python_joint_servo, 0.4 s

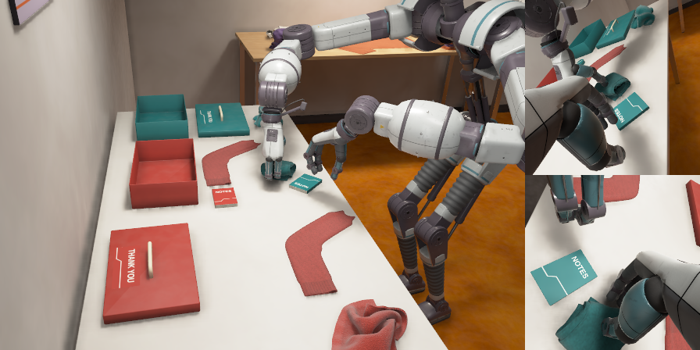R joints 103 20 -92 81 79 -69 0, 744 49 46, -19 -36 -91, 43 81 -41, 31, tips 21 32 153, 30 84 155, 6 84 154. L joints 75 61 -58 113 83 -57 -20, 640 210 102, 1 -1 -100, -46 89 -1, 41, tips 21 -28 154, 30 -88 155, 6 -89 155. Torso joints 462. Base. Camera 1267 1401 789, -29 -83 -47, -95 32 2
right.servo_j([1.792, 0.350, -1.609, 1.412, 1.385, -1.202, -0.009])
right.gripper.move(0.031)
right.move_thumb(0.021, 0.032, 0.153)
right.move_index(0.030, 0.084, 0.155)
right.move_middle(0.006, 0.084, 0.154)
left.servo_j([1.301, 1.072, -1.014, 1.975, 1.450, -0.993, -0.343])
left.gripper.move(0.041)
left.move_thumb(0.021, -0.028, 0.154)
left.move_index(0.030, -0.088, 0.155)
left.move_middle(0.006, -0.089, 0.155)
torso.move(0.462)
base.move(0.000, 0.000, 0.000)

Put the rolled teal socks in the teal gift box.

right.servo_j([1.755, 0.479, -1.557, 1.562, 1.340, -1.027, 0.009])
right.gripper.move(0.039)
right.move_thumb(0.022, 0.029, 0.153)
right.move_index(0.030, 0.088, 0.155)
right.move_middle(0.006, 0.088, 0.154)
